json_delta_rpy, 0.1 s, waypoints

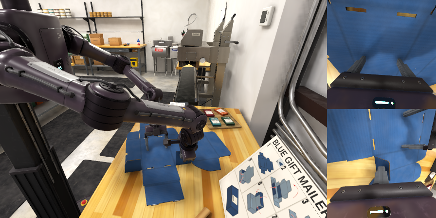R 590 -126 63, -1 42 -91, -1 91 42, 0. L 486 5 17, 0 -34 -94, 100 1 0, 92. Base. Camera 414 -659 596, 14 88 -46, 99 -16 0

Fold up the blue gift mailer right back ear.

{"right": {"position": {"x": 0.7, "y": 34.9, "z": -28.8}, "rotation": {"roll": 0.1, "pitch": 0.0, "yaw": -0.1}, "grip": 0.01}, "left": {"position": {"x": 0.2, "y": 0.3, "z": -4.4}, "rotation": {"roll": 0.0, "pitch": 0.0, "yaw": -0.9}}, "base": {"forward": 0.0, "left": -0.4, "turn_left": 0.0}}
